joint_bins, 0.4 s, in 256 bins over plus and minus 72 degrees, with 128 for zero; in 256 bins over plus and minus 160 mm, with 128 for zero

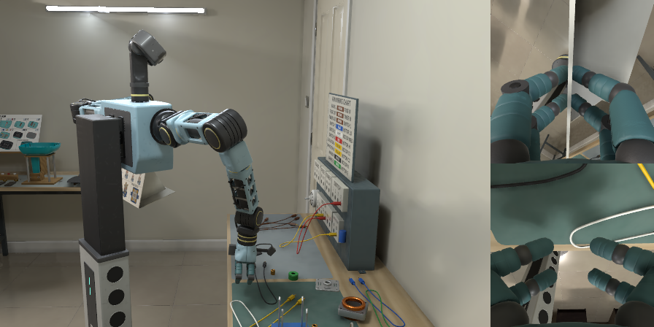R joints 22 102 -87 117 -111 31 -30, 171 -448 65, -7 4 -100, -57 -82 0, 31, tips 19 -24 109, 19 23 109, -19 24 109, -19 -24 109. L joints 93 111 -85 113 -87 113 2, 247 519 360, -25 0 -97, 97 0 -25, 0, tips 18 4 129, 19 -8 129, -19 -9 130, -19 3 129. Torso joints 843. Base. Camera -586 -1455 713, 59 78 -21, 80 -60 1

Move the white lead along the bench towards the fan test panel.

127 123 125 125 113 124 142 48 128 132 128 128 124 128 128 125 128 128 131 128 128 128 128 128 128 128 128 0 128 128 128 128 128 128 128 128 128 128 128 128 128 128 128 128
